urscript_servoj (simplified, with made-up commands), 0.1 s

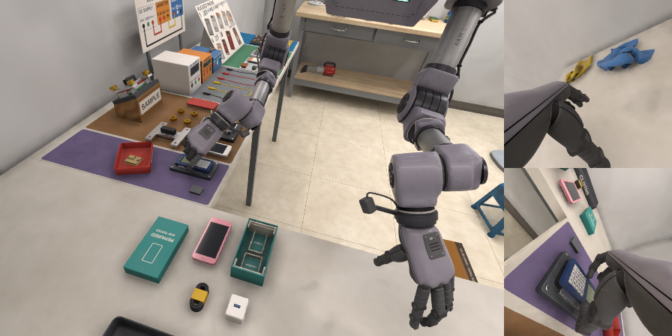R joints -24 8 101 -39 -42 24, 349 -405 25, 4 -51 -86, 99 -10 11, 27, tips 14 18 108, 23 75 110, 5 45 63, -12 43 56, -28 41 51. L joints 25 -8 78 152 72 -144, 619 151 97, 1 0 -100, -83 -55 -1, 96, tips 15 12 123, 26 -105 124, 5 -106 125, -16 -106 122, -40 -102 103. Torso joints 598. Base. Camera 942 -80 585, -74 -17 -65, -29 96 8
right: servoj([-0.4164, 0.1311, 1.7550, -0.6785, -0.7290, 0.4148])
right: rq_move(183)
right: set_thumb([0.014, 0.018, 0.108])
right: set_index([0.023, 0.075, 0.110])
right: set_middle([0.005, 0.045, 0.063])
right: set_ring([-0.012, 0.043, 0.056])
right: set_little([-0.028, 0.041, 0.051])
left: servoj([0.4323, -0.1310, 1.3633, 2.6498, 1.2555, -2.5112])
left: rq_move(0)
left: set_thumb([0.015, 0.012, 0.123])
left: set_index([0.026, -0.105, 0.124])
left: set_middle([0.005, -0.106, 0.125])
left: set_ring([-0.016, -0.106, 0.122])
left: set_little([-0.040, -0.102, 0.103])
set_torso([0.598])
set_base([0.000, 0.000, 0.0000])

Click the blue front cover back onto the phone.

right: servoj([-0.4213, 0.1284, 1.7166, -0.7052, -0.6998, 0.4505])
right: rq_move(223)
right: set_thumb([0.017, 0.029, 0.106])
right: set_index([0.022, 0.063, 0.106])
right: set_little([-0.027, 0.040, 0.051])
left: servoj([0.4293, -0.1291, 1.3690, 2.6515, 1.2583, -2.5138])
set_base([0.000, 0.000, 0.0001])
